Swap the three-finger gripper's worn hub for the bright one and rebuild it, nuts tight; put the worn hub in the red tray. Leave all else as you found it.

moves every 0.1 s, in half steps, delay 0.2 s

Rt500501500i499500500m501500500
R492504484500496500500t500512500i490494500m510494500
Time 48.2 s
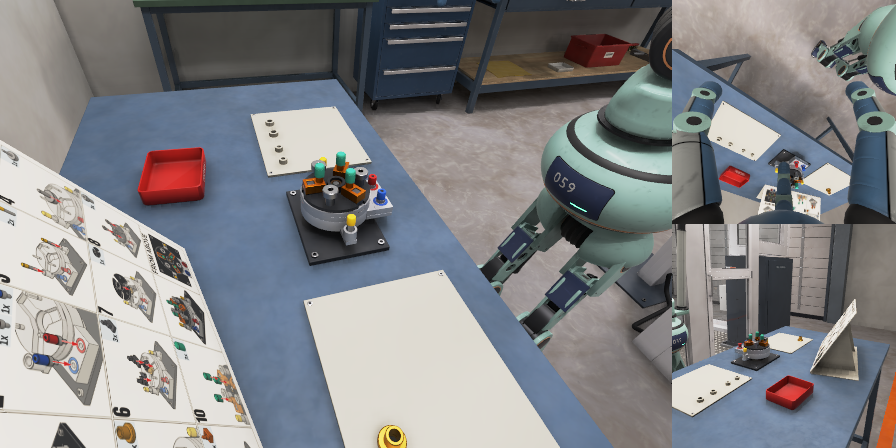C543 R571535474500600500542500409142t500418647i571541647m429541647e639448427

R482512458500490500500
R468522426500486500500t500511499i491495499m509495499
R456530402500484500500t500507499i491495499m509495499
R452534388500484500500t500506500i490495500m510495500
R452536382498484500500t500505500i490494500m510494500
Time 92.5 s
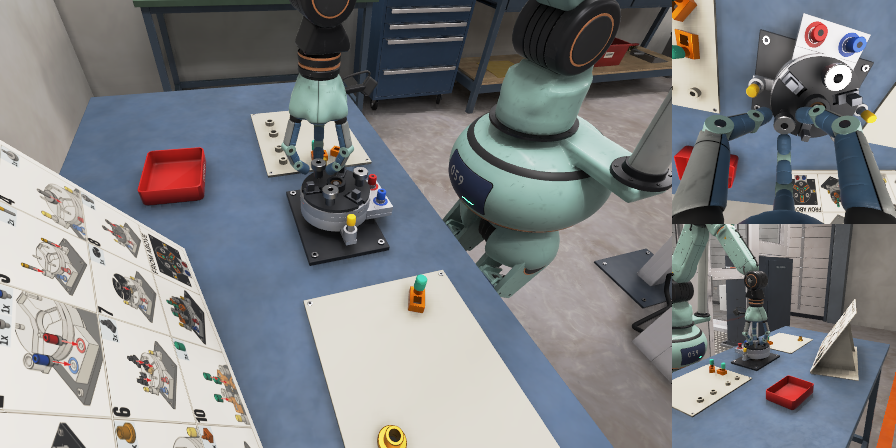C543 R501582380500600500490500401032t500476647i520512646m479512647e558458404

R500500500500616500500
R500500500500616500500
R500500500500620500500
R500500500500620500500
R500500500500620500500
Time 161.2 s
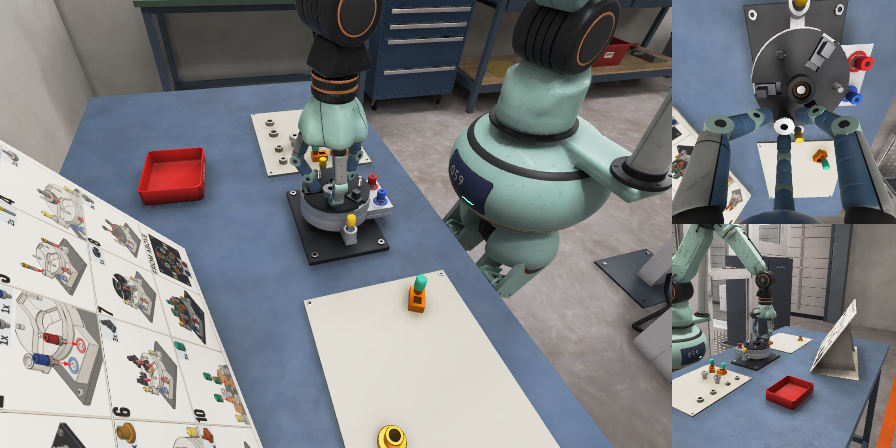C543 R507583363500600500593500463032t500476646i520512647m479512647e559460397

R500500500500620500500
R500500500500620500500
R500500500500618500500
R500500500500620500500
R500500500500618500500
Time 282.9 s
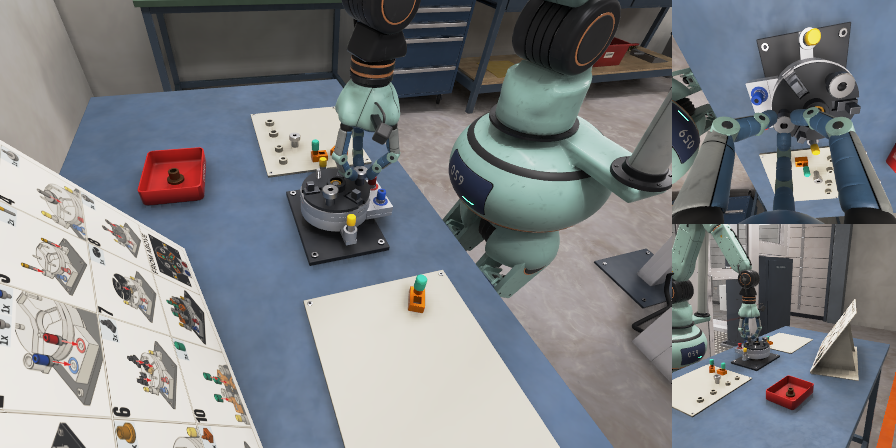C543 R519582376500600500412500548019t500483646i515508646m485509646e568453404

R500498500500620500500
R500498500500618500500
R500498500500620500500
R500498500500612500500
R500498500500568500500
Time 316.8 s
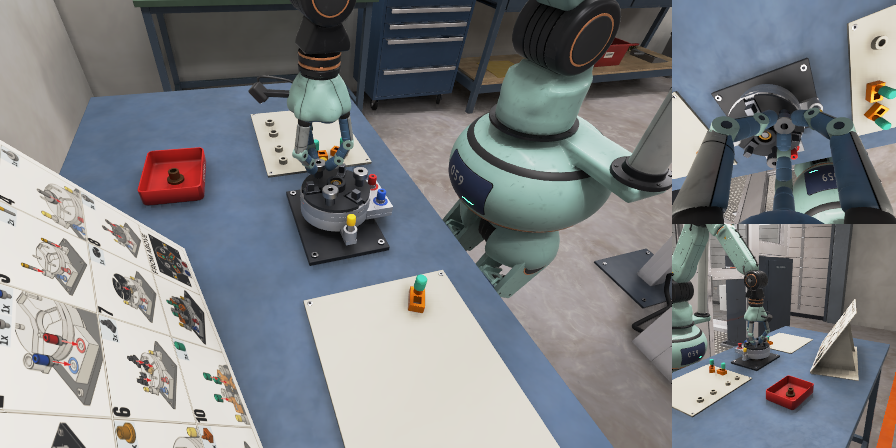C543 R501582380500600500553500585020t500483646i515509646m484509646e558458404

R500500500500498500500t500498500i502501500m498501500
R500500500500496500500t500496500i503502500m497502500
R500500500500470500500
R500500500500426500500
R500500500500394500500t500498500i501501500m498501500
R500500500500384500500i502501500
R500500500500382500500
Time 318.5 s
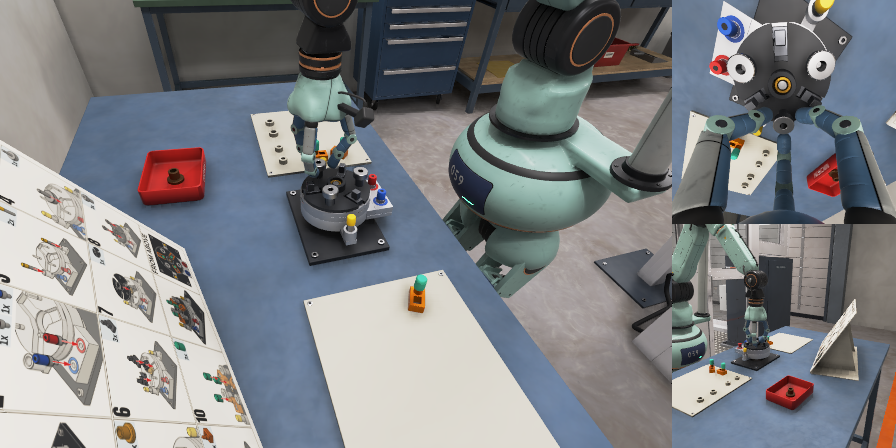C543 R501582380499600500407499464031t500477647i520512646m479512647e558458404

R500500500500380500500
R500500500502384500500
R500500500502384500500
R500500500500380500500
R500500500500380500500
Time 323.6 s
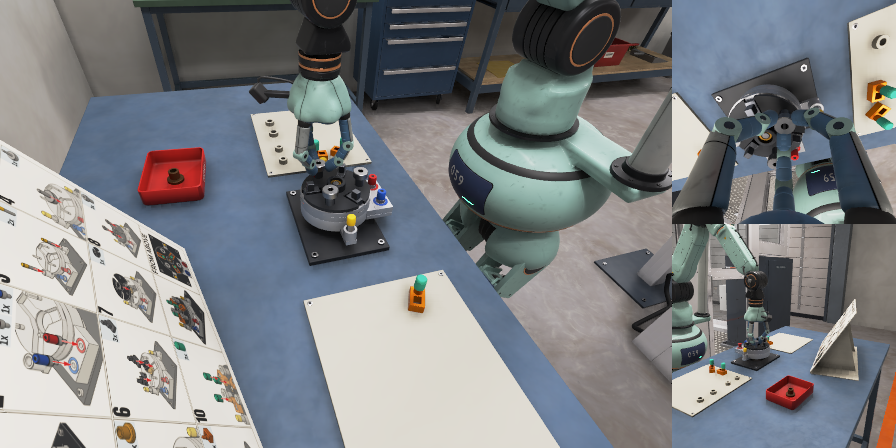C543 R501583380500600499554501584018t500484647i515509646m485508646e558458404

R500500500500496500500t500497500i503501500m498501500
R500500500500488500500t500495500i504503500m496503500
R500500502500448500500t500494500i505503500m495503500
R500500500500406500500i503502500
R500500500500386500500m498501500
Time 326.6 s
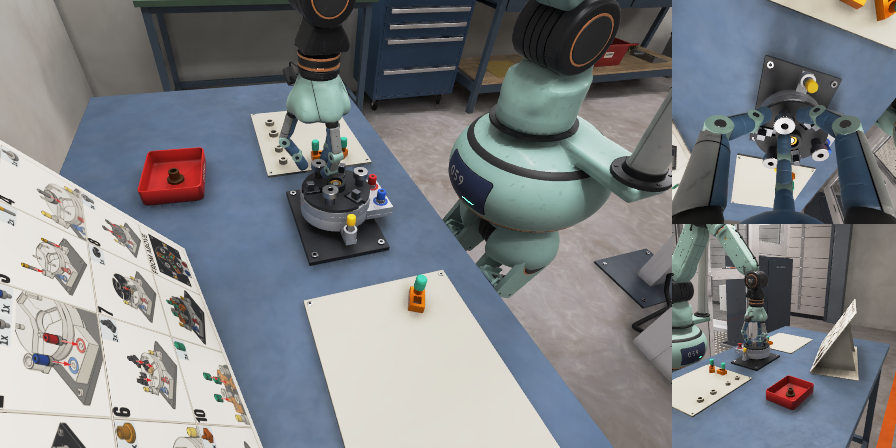C543 R501582380500600500600500508032t500476647i521512646m479512647e558459403

hold
R500500500500502500500t500506500i496497500m505497500
hold
R500500500500504500500t500506500m505497500
Rt500506500i496498500m505497500
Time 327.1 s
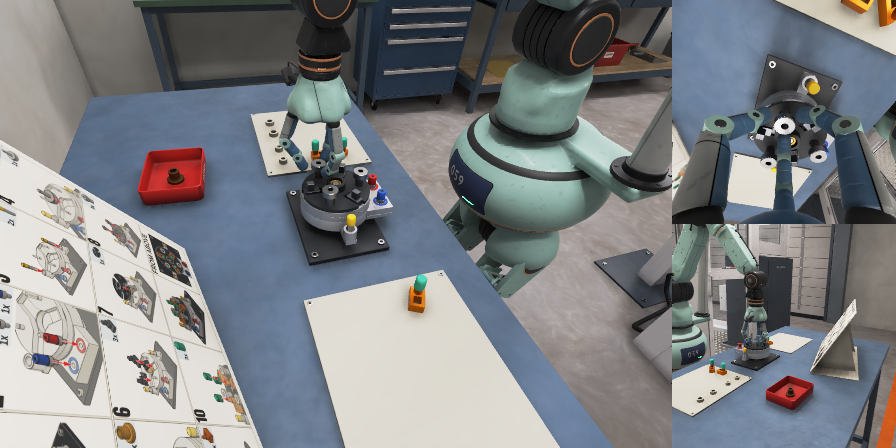C543 R501582380499600500600501510031t500476647i520512646m480512647e558458403

R500500500500504500500t500506499i499500500m501499499
R500500500500512500500t500506497i493496497m508495496
R500500500500552500500t500512494i485491492m516491491
R502500500500594500500t500511494m516490491
R502500500498614500500t500512494i484492492
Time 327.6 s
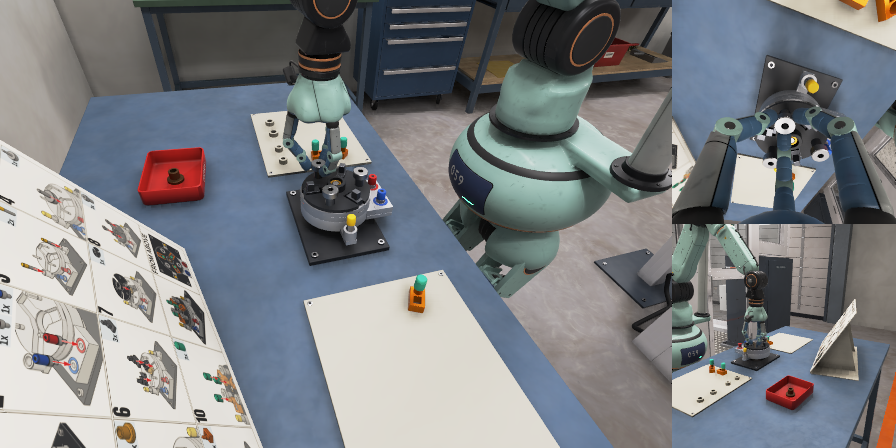C543 R501582380499600500600501504022t500483647i517510647m484510647e558458403

R500500500498616500500t500513493i482492490m516489490
R500500500500618500500t500515492i480492489m517488489
R500500500500620498500t500516492i479491488m518487488
R500498500500616500500i479492488
R500498500500616500500
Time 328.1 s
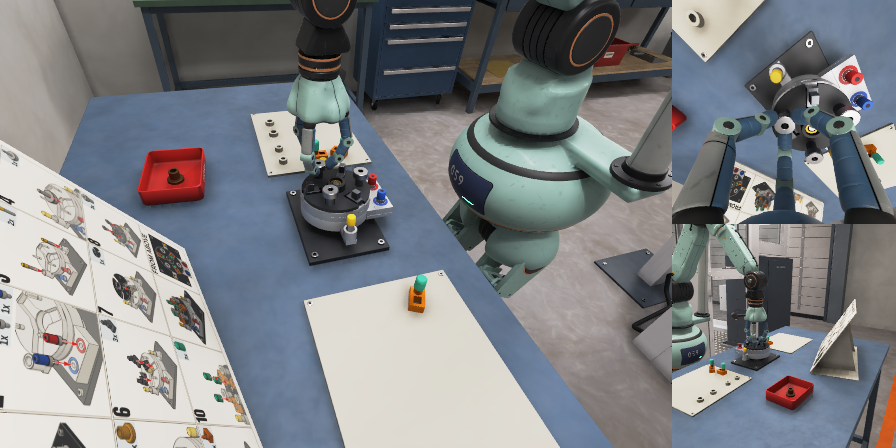C543 R501583380499600500557500418019t500483646i517508646m486509646e558459403

R500498498500618500500
R500498498500618500500
R500498498500618500500
R500498500500620500500
R498498500500620500500
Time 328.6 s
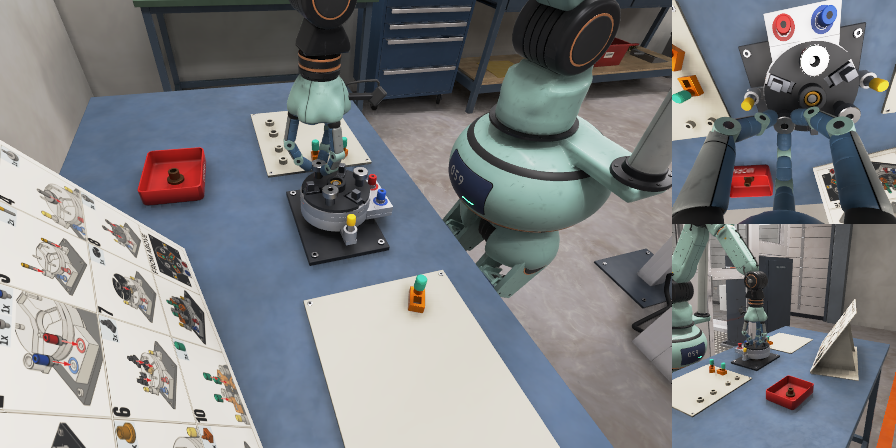C543 R501583380500600500453500412019t500483646i516508646m485509646e558459403

R498498498500620502500
R498498500500618502500
R498498500500618500500
R498500500500618500500
R498498500500618502500
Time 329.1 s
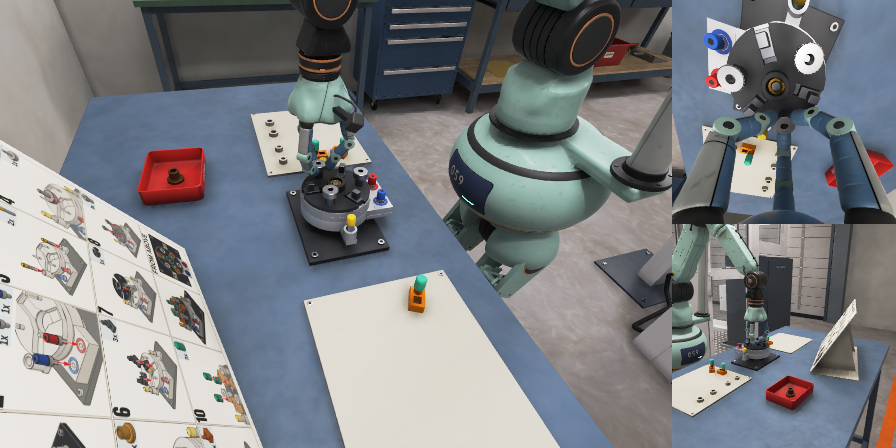C543 R501583380500600500400500504019t500483646i516508646m485508646e558459403

R498498500500618502500
R498500500500618502500
R498498500500618500500
R498498500500620500500
R498500502500620500500
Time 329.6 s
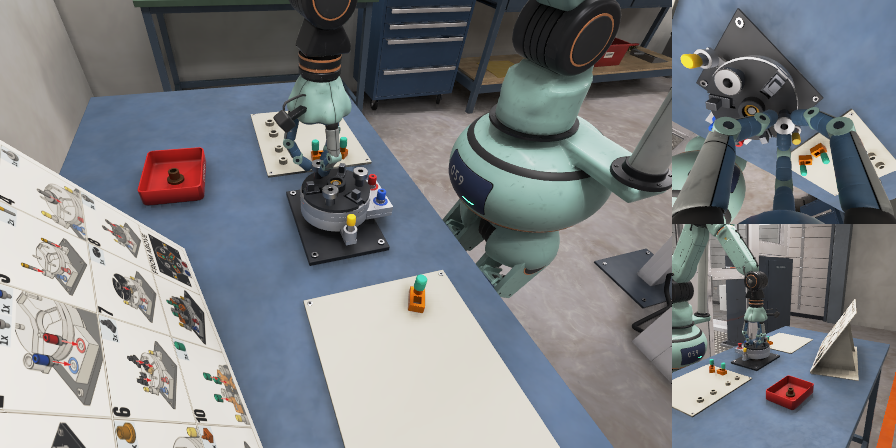C543 R501583380500600500459500591019t500483646i515509646m485508646e558459403

R500498502500612502500
R500498500500568502500
R500498500500526500500i481491490
Rt500513493i484493491m517489490
Rt500511495i487494494m514491493
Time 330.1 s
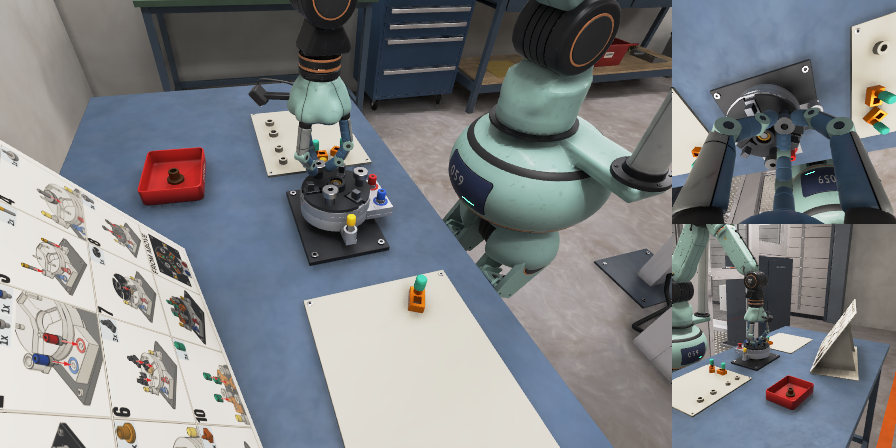C543 R501583380500600500552500586019t500484646i515509646m485509646e558459403

Rt500508496i490496495m510493494
R500498502500498500500t500503499i496498499m504497499
R500500502500496500500t500499500i501500500m499500500
R500500500500496500500t500497500i503502500m498501500
R500500500500488500500t500495499i504503499m496502499
R500500500500448500500t500494500i505503500m496503499
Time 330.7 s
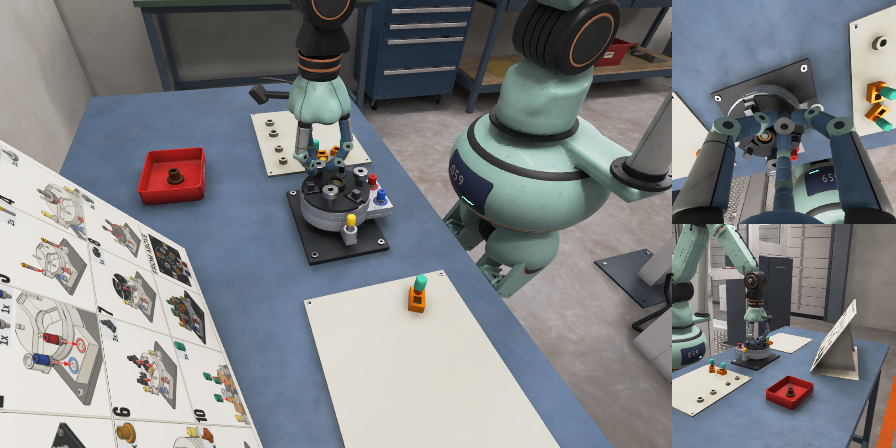C543 R501583380500600500552500585021t500482647i516509646m484509647e558459403

R500500500500406500500t500496500i502502500
R500500500500388500500
R500500500500384500500
R500500500500382500500
R500500500500380500500
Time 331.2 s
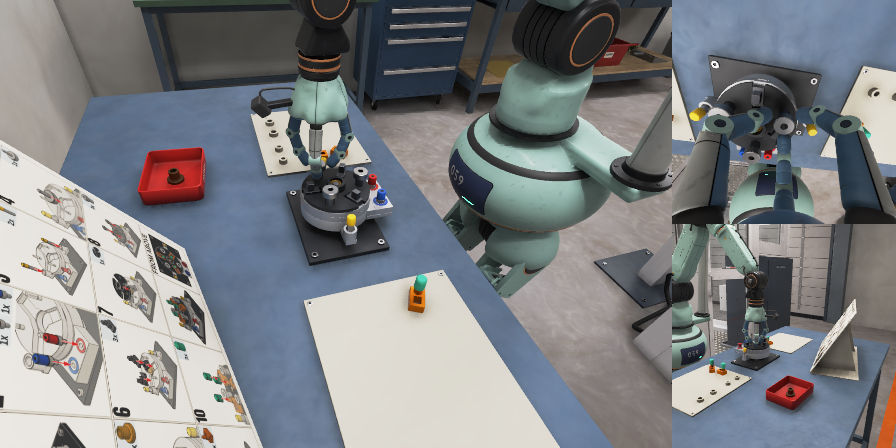C543 R501583380500600500496500600032t500476647i521512646m479512646e558459403

R500500500500380500500
R500500500500382500500
R500500500500380500500
R500500500500380500500
R500500500500384500500
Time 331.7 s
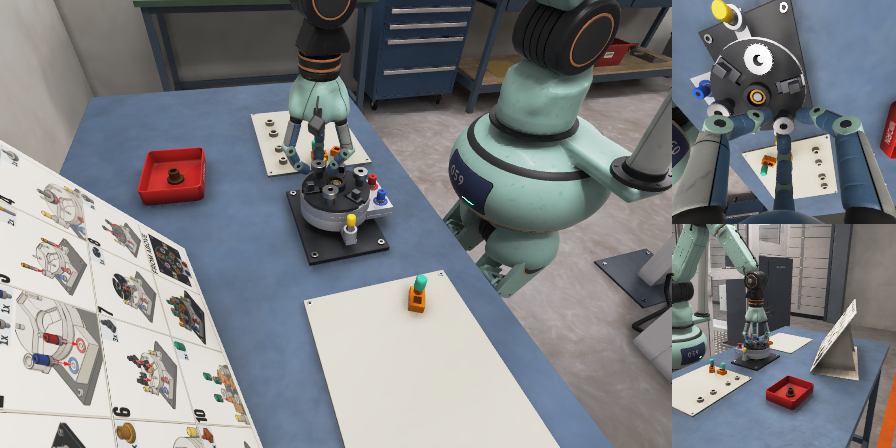C543 R501583380500600500409500541032t500476647i520512646m479512646e558459403

R500500500500382500500
R500500500500380500500
R500500500500380500500
R500500500500384500500
R500500500500380500500
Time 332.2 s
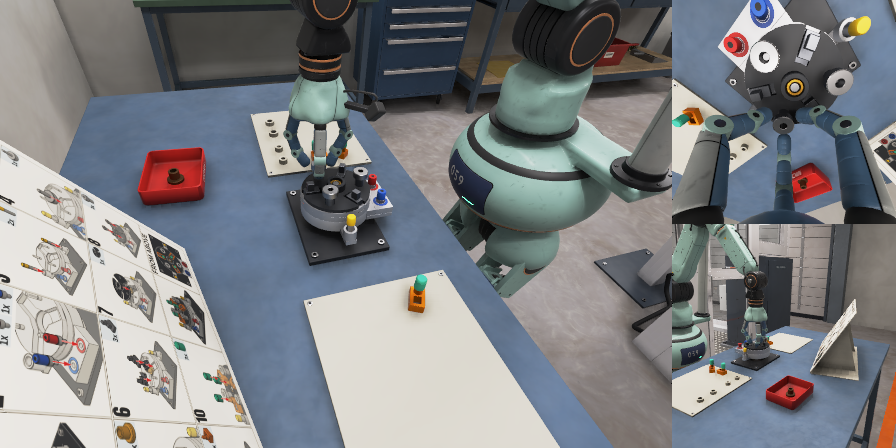C543 R501583380500600500424499435032t500476647i520512646m479512646e558459403

R500500500502382500500
R500500500502382500500
R500500500500382500500
R500500500500380500500
R500500500500380500500
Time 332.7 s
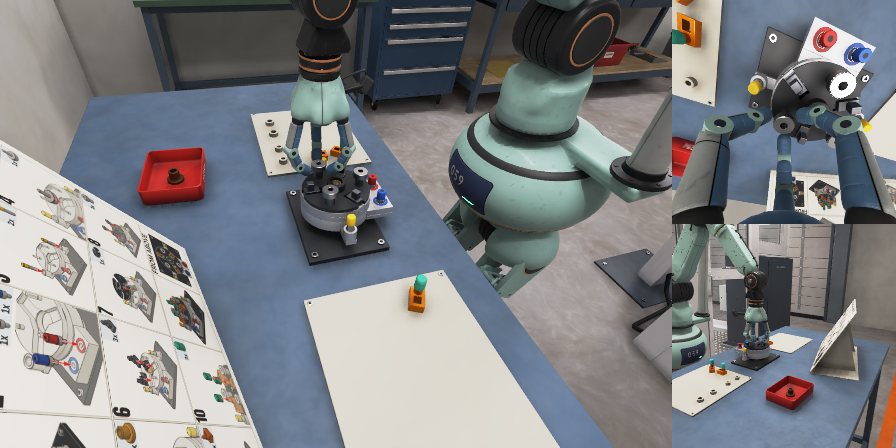C543 R501583380500600500524500403032t500476647i520512646m479512646e558459403

R500500500500380500500
R500500500500380500500
R500500500500390500500
R500500500500432500500
R500500500500474500500
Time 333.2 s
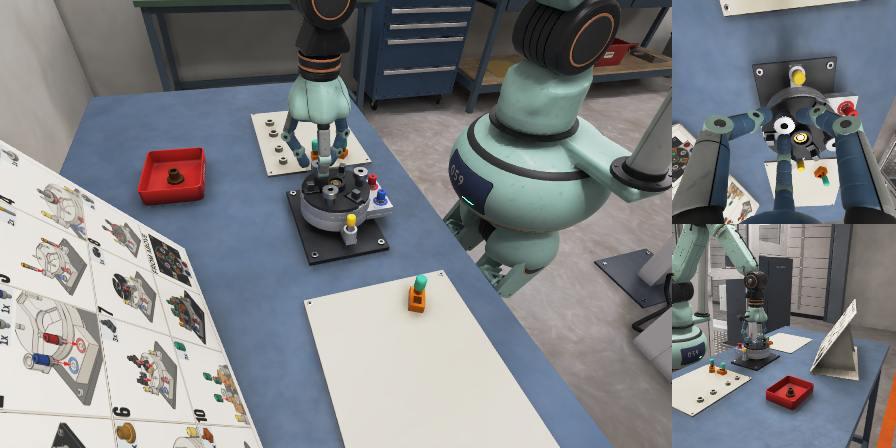C543 R501583380500600500598500480032t500476647i520512646m479512646e558459403

hold
hold
Rt500505500i497498500m503498500
R500500500500502500500
R500500500500504500500t500505500m503498500
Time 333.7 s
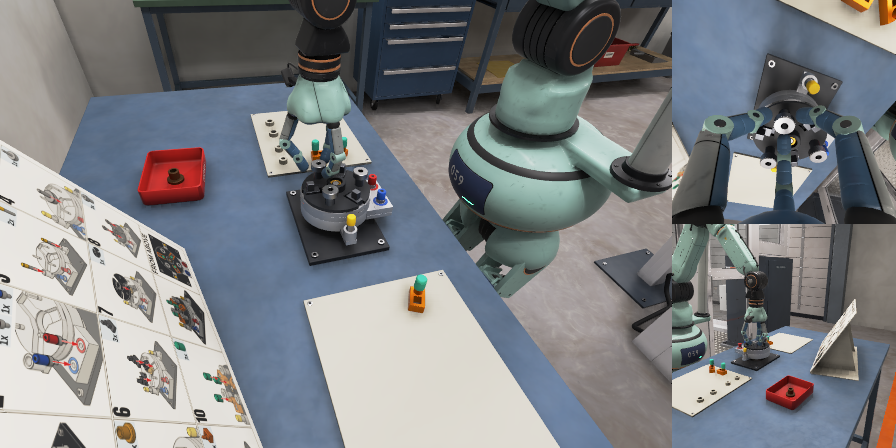C543 R501583380500600500599500510032t500476647i520512646m479512646e558459403

R500500500500504500500t500505500i497498500m504498500
R500500500500504500500t500505500m504498500
R500500500500512500500t500499500i497498501
R500500500500552500500t500502499i500499500m500499500
R500500500500594500500t500508496i492495496m507495496
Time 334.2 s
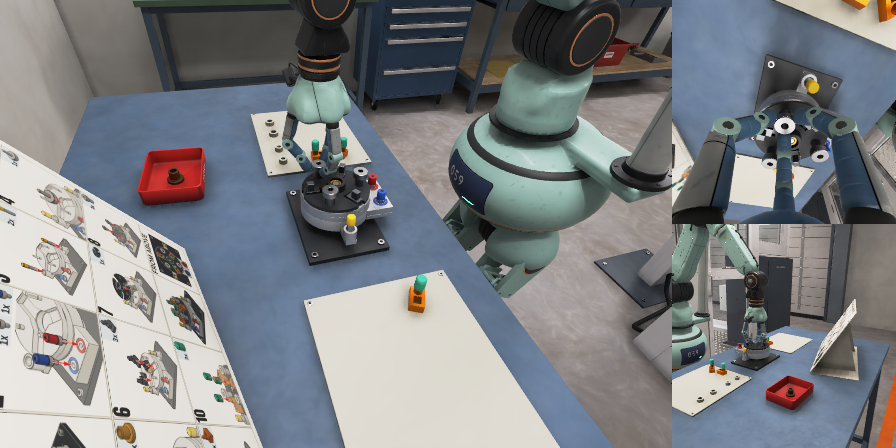C543 R501583380500600500600500506022t500482647i517511646m483510647e558459403

R500500500500614500500t500515493i485492491m514491491
R500500500500618500500t500518491i480490488m519488488
R500500500500618500500m518489489
R502498500500620500500t500516492
R500498500500618500500m517489490
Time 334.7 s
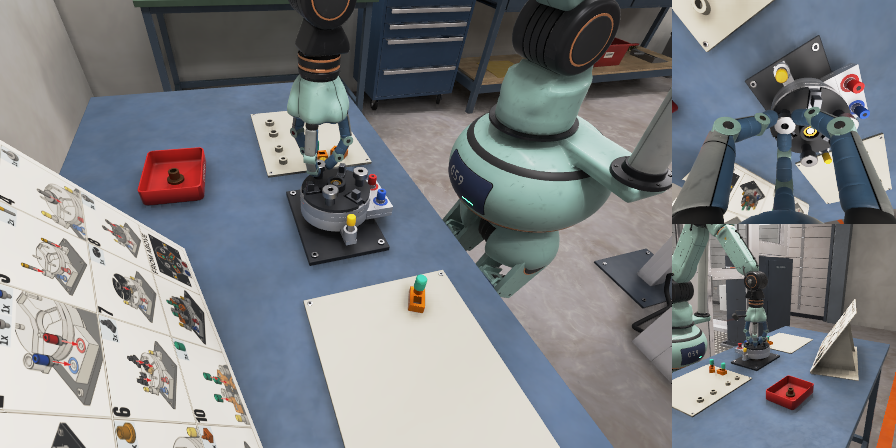C543 R501583380500600500566500425019t500484646i516509646m485509645e558459403

R500498498500618500500
R500498498500618500500
R500498498500618500500
R500498498500618500500
R498498498500618500500
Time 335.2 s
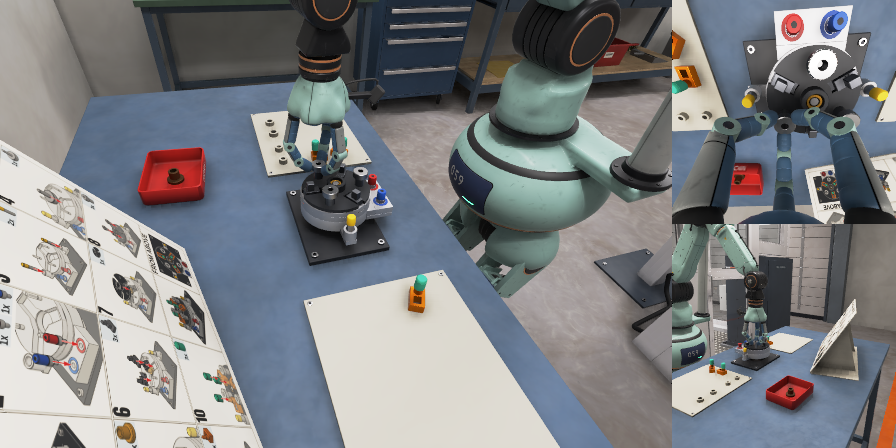C543 R501583381500600500462500408019t500484646i516509646m485509645e558459403

R498498498498616500500
R498498498498618502500
R498498500500618502500
R498498500500620500500
R498498500500618500500
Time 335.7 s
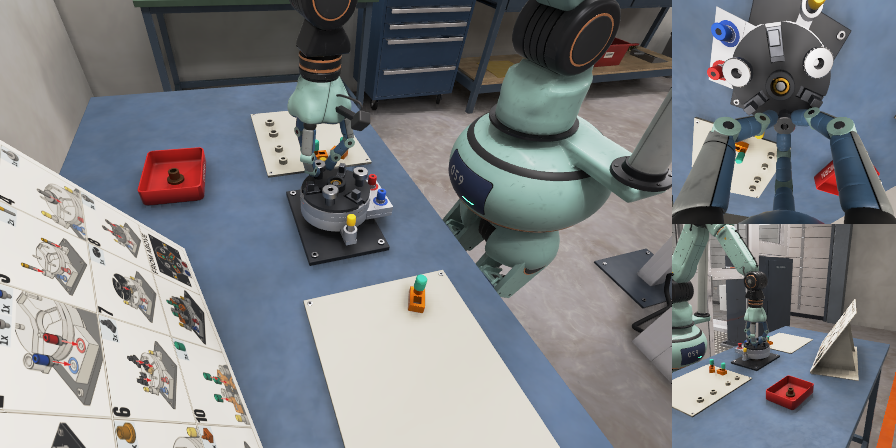C543 R502583380500600500400500493019t500484646i515509646m485508645e558459403

R498498500500620500500
R498498500500618502500
R498498500500618502500
R498498500500620500500
R498498502500618500500
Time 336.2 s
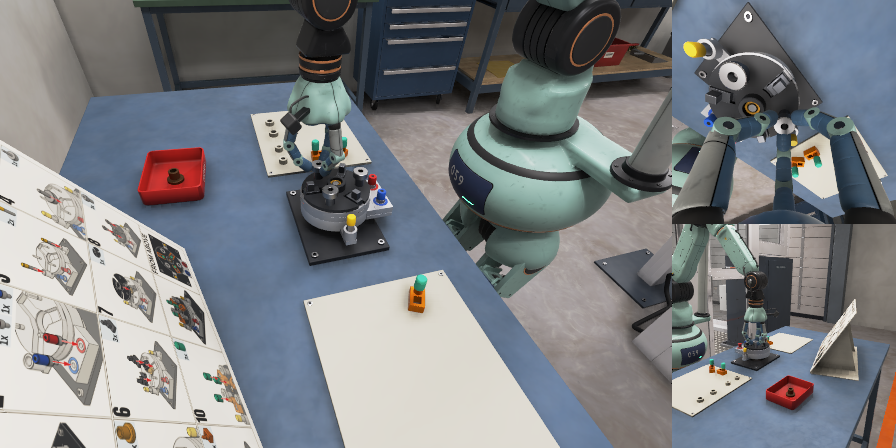C543 R502583380500600500450500587019t500484646i515509646m485508646e558459403

R498498502500618500500
R500498502500610500500
R500498502500570500500
R500498502500526500500
hold
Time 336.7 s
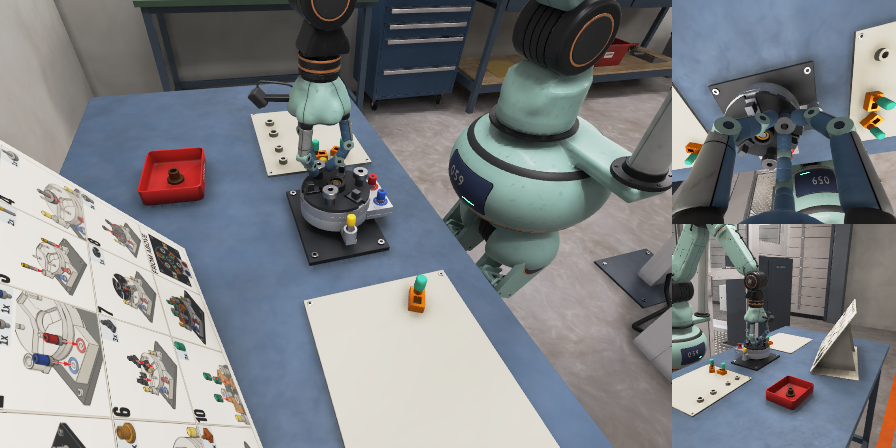C543 R501583380500600500549500587019t500484646i516508646m485509646e558459403

Ri480492489m517487489
R500498502502504500500
R500498502502536500500
R500498502500564500500
R500498502500548500500i479493489m516486489
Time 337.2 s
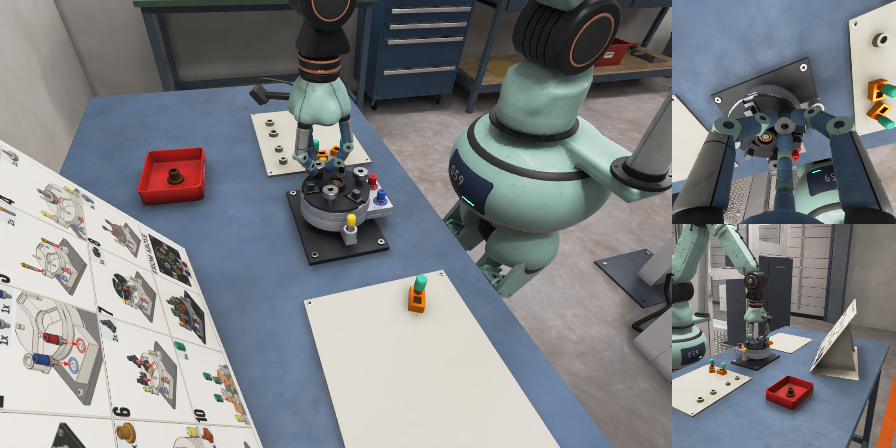C543 R501583380500600500558500582019t500484646i516508646m486510646e558459403

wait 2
Ri478496488m515484489
Rt500512495i483496492m512489493
Rt500504499i494499498m504496498
Rt500499500i501500500m499501500
R500498502t500497500i503502500m497501500
Rt500495499i504503500m496502500
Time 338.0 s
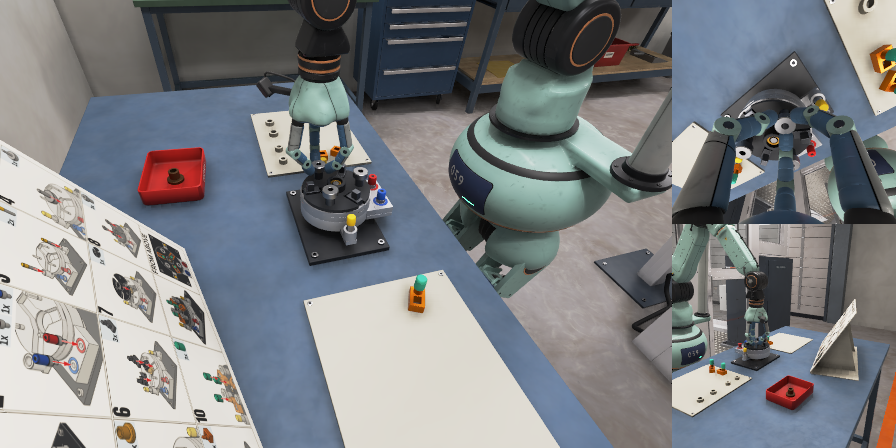C543 R501583380500600500578500563020t500483647i517507646m486512646e558459403

Rt500493499i505505500m494501500
Rt500495500i502504500
Rm497499500
hold
hold
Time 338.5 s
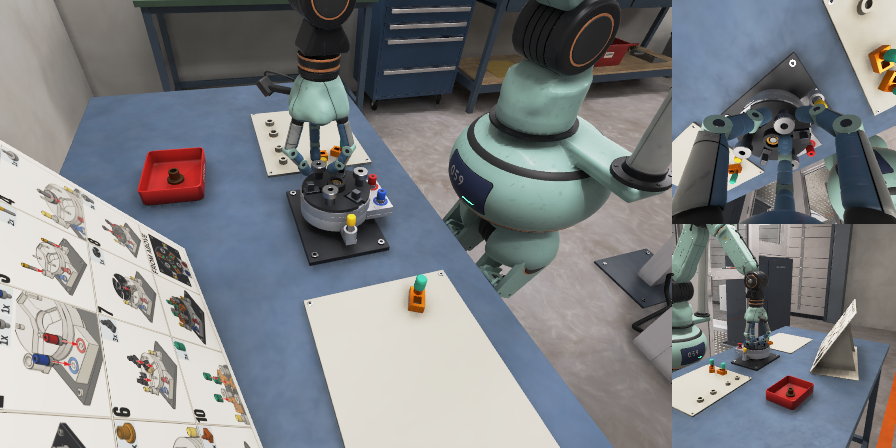C543 R501583380500600500578500563034t500475646i522512646m479513646e558459403

R500496500
R500484500500502500500
R501470504
R508456524500504500500
R514454549500504500500
R524478583500506500500
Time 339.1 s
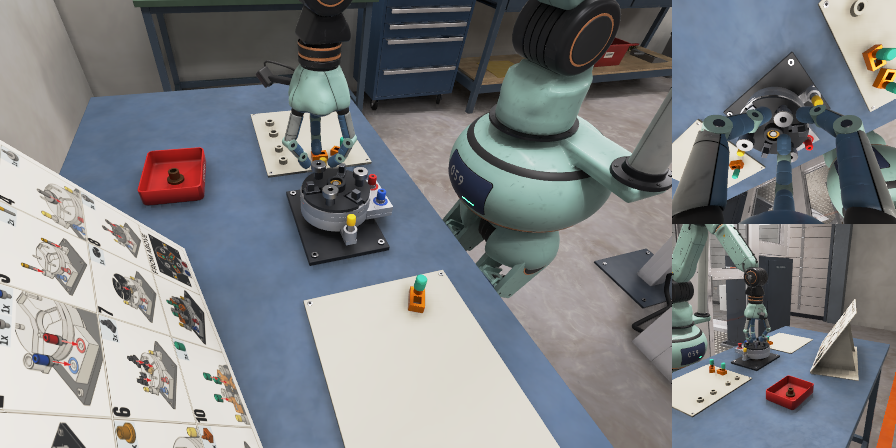C543 R501578381500600500579500562034t500475647i521512646m479512646e560457404

R529508611500506500500
R533524626500506500500
R535530626502506500500
R533538613502506500500
R528546594502504498500
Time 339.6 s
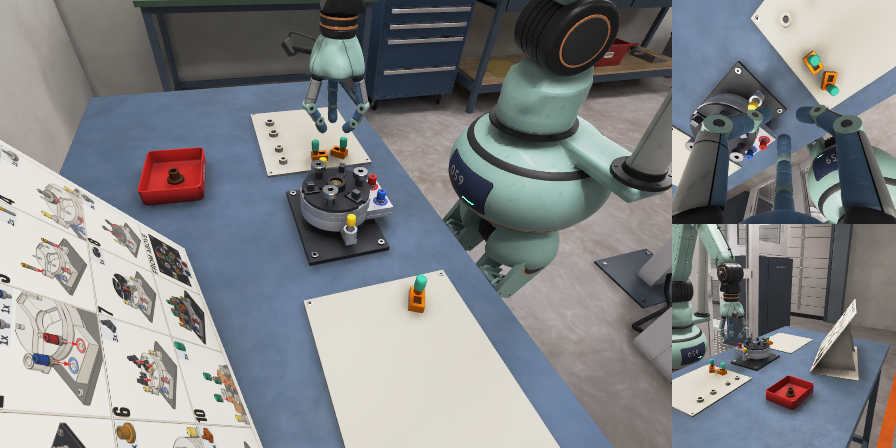C543 R508577408500600499582501557034t500475647i521512646m479512646e568452414

R518550562
R507546528
R501528508502500500500
R500510502
hold
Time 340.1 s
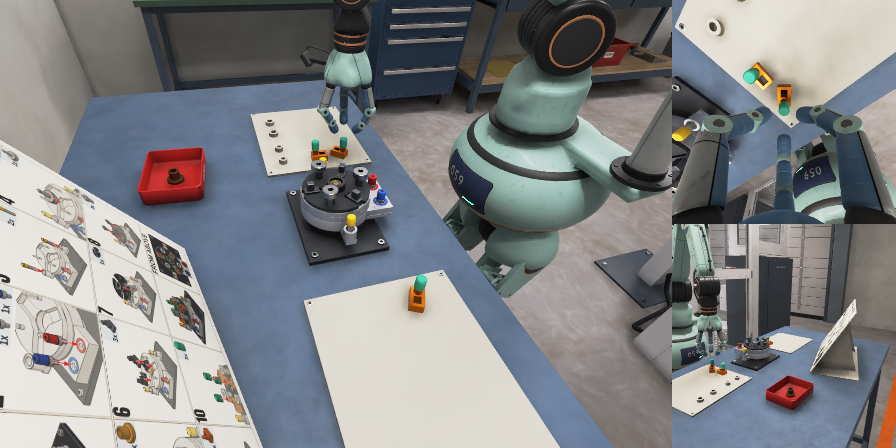C543 R513589426500600500583500555034t500475647i521512646m479512646e563454420

hold
hold
R500518498
R502534498
R502536498
R500528498
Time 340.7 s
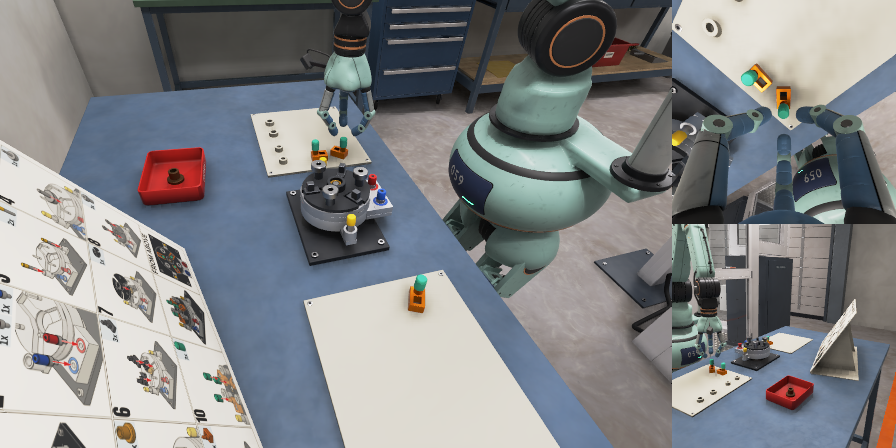C543 R513590426500600500583500555034t500475647i521512646m479512646e560455420

R500516500
hold
hold
R500500500
Rt500505500i497498500m504498500
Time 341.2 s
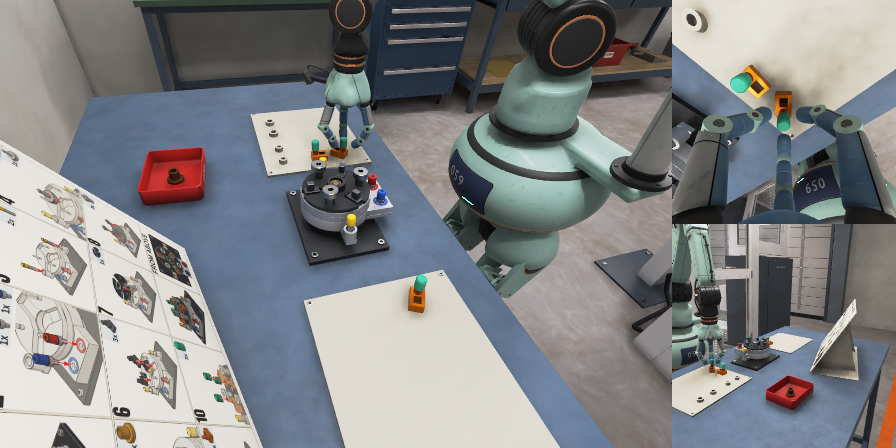C543 R514597426500600500583500555034t500475647i521512646m479512646e555458421

hold
Rt500505500
Rt500505500i497498500m504498500
Rt500505500i497498500m504498500
Rt500505500i497498500m504498500
Rt500505500i497498500m504498500
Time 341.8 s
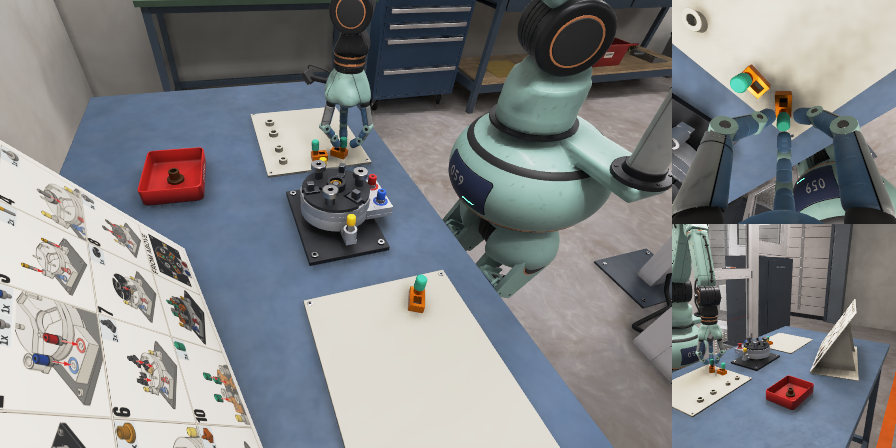C543 R514597426500600500583500555025t500481647i518510646m482510646e555458421

Rt500505500i497498500m504497500
Rt500505500i497498500m504497500
Rt500505500i496498500m504497500
Rt500502499i497499499m503498499
Rt500506496i492496496m508496495
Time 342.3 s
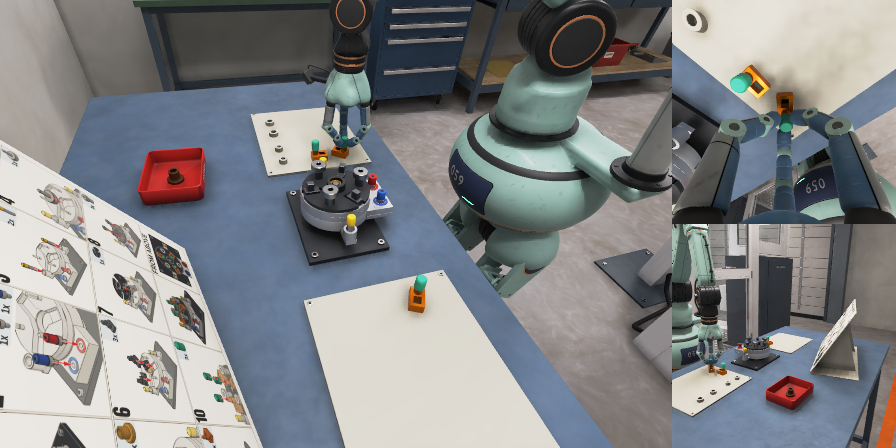C543 R514597425500600500583500555013t500488647i515508646m488507647e555458421

Rt500510494i488493493m513493492
Rt500511494i487493492m513493492
Rt500510495
hold
R500498500
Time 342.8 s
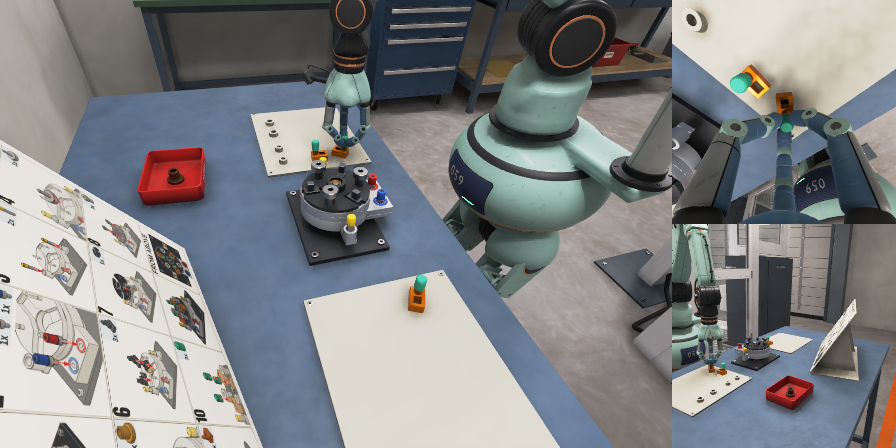C543 R514597426500600500583500555010t500490646i514507646m489507646e555458421

R500486500500494500500t500509495
R499472496500486500500
R496454485500478500500
R493440468500472500500
R486438439500468500500
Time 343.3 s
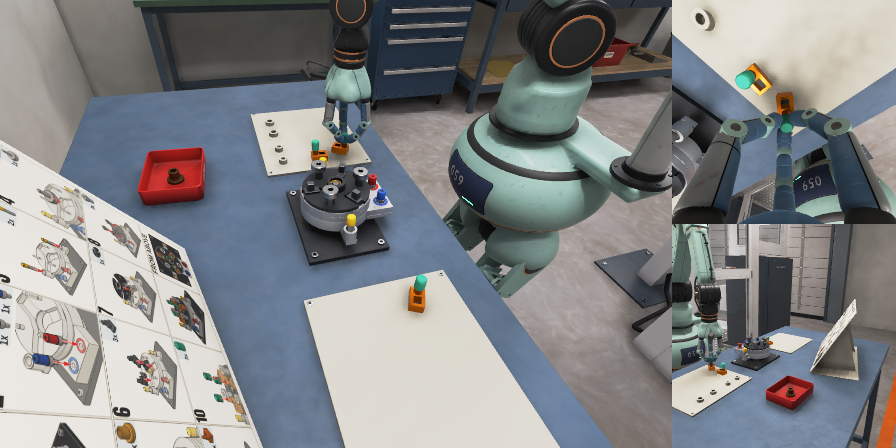C543 R514594425500600500581500559010t500490646i514508646m489507646e558457420

R481442413500468500500
R477446401500470500500
R476448394498468500500
R475452396498468498500
R474452392498468498500
